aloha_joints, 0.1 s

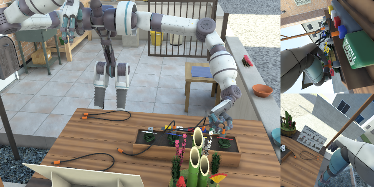R joints 120 21 -63 112 70 -114 81, 597 68 567, 1 0 -100, 100 0 1, 119, tips 21 -14 152, 30 130 154, 6 130 155. L joints 39 88 -55 73 38 43 -24, 649 797 138, 89 30 -33, -37 92 -15, 0, tips 24 -41 133, 28 -69 136, 9 -56 79. Torso joints 497. Camera 1709 598 926, -85 -17 -50, -19 98 -2
[0.678, 1.540, -0.967, 1.272, 0.666, 0.752, -0.418, 0.00, 0.024, -0.041, 0.133, 0.028, -0.069, 0.136, 0.009, -0.056, 0.079, 2.096, 0.360, -1.094, 1.955, 1.223, -1.988, 1.408, 1.00, 0.021, -0.014, 0.152, 0.030, 0.130, 0.154, 0.006, 0.130, 0.155, 0.497]

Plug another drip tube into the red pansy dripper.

[0.674, 1.514, -0.969, 1.239, 0.677, 0.791, -0.398, 0.00, 0.028, -0.064, 0.121, 0.032, -0.047, 0.122, 0.009, -0.056, 0.079, 2.097, 0.357, -1.096, 1.951, 1.222, -1.987, 1.406, 1.00, 0.021, -0.014, 0.152, 0.030, 0.130, 0.154, 0.006, 0.130, 0.155, 0.496]
